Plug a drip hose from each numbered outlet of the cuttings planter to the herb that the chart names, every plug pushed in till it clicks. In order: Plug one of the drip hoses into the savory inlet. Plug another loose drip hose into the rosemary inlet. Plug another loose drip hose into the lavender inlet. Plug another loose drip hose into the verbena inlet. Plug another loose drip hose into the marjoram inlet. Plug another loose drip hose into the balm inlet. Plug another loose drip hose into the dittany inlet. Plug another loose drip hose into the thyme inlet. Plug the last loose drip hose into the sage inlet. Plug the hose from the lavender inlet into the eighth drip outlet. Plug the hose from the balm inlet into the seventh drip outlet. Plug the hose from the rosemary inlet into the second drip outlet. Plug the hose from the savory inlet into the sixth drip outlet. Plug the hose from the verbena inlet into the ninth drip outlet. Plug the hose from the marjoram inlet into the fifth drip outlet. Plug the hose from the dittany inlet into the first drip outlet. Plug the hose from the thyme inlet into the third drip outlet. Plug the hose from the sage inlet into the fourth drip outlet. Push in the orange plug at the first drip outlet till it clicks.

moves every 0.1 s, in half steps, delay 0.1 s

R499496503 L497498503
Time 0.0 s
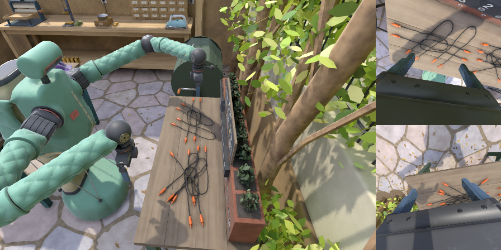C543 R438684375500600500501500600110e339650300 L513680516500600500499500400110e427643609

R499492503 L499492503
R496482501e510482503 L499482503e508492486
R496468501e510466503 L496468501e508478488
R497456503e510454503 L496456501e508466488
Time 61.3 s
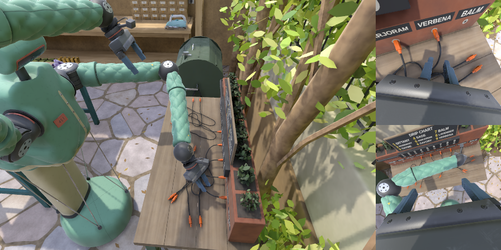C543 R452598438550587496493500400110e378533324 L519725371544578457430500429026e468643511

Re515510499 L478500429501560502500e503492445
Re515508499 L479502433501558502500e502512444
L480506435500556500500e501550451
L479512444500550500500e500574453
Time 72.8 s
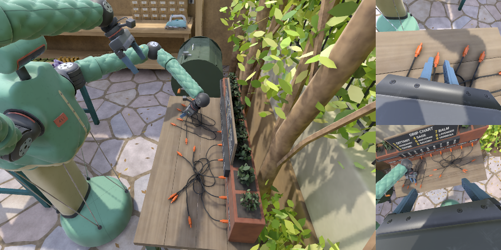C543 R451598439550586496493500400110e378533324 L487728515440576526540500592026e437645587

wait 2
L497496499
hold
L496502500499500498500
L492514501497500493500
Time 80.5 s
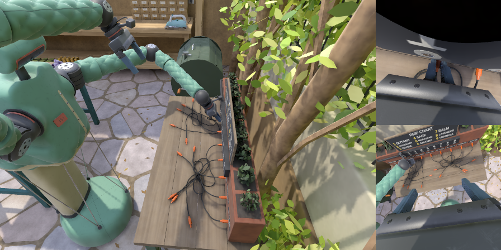C543 R451598438550587496493500400110e378534324 L551730504559581496493500400013e432652592

hold
hold
L509496497498500494500
hold
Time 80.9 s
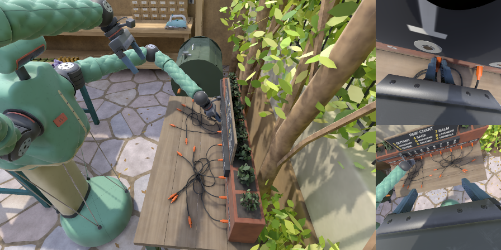C543 R451598439550586496493500400110e378534324 L551730504562579496493501400013e432653593

hold
L503496497
L501496497499500496513
L499496498
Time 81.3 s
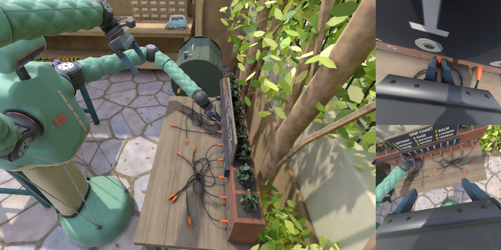C543 R452598438550587496493500400110e378534324 L551730504562578496493500400013e431653593

hold
hold
L495492498
L481478501e499488503
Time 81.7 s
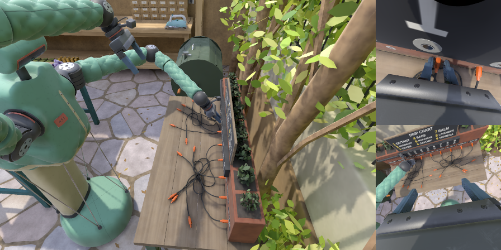C543 R452598438550587496493500400110e378534324 L551730503563577495493500400026e431653593

L463464505502498499500
L436466522502486499500
L416476544500472500500
L429492573498452501500e468504529
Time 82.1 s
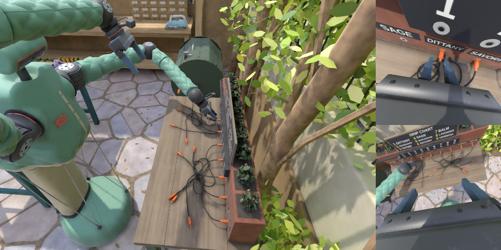C543 R451598438550587496493500400110e377534324 L539724509564577502504500400026e424650601

L453500592501434502500
L467506602501426502500
L472508602501424502500e498514501
L473506604501424502500e503508497
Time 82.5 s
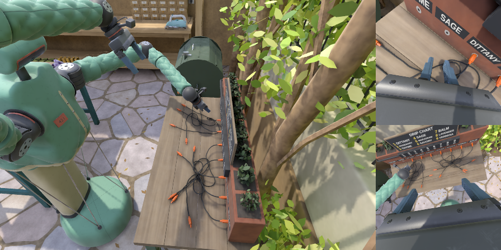C543 R452598438550587496493500400110e378534324 L531725530554578532552499415026e420652604

L470506603501426502500e503510497
L471504605500424500500e503514497
L473502604500424500500e508508493
L474504602501426502500
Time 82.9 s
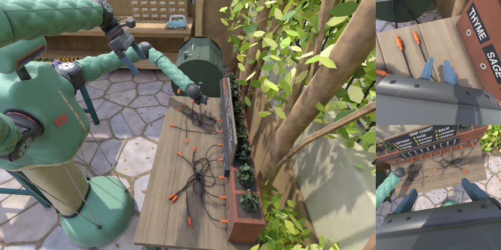C543 R451598439550586496493500400110e378534324 L525727552529578555589499455026e418653605

L475504593501432502500
L478504574501446502500
L484500549500462500500
L492496524500480500500
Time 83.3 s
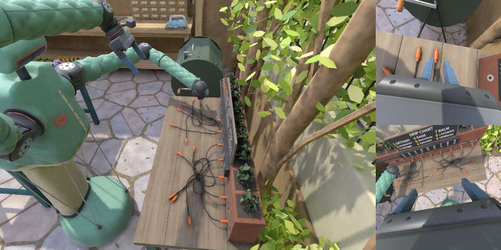C543 R452598439550587496493500400110e378534323 L521728569504579561600500494026e418655606

hold
hold
hold
L499510503
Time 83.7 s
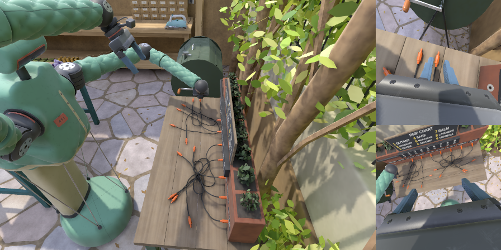C543 R451598438550586496493500400110e378534323 L521728570502579562600500496026e418655605

L498526507497500499500e508508493
L497536510496500500500
L498536511496500500500
L498534507
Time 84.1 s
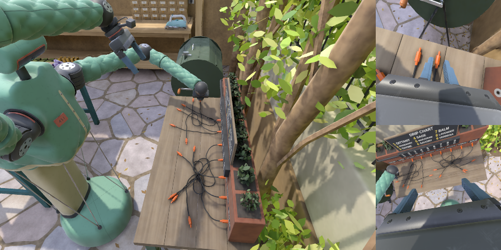C543 R451598439550587496493500400110e378534324 L521736572502580560600500496026e417657606

L498524505
L498512501498500501500
L498500501
hold
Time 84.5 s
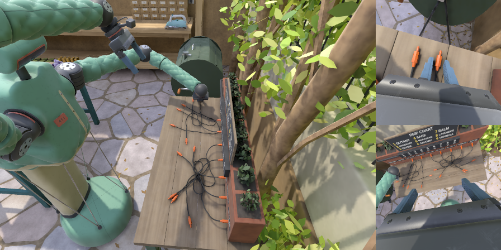C543 R451598438550587496493500400110e378534323 L521739573502581559600500497025e417659606

L497496499502500499474
hold
hold
hold
hold
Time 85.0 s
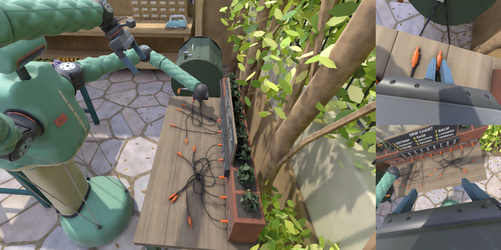C543 R452598439550587496493500400110e378534323 L521739573502580559600500497012e417659606

hold
hold
L499474492
L500450487500502500500
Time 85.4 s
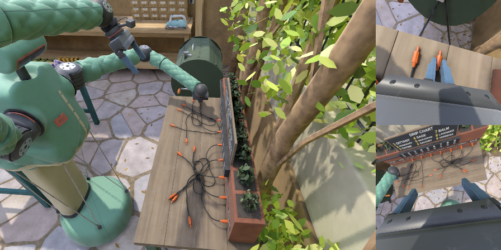C543 R452598439550587496493500400110e378534323 L521738572502580559600500497012e417658606

L508440480500520500500e501476502
L514446475500542500500
L523462476502560499500
L529484481502570499500
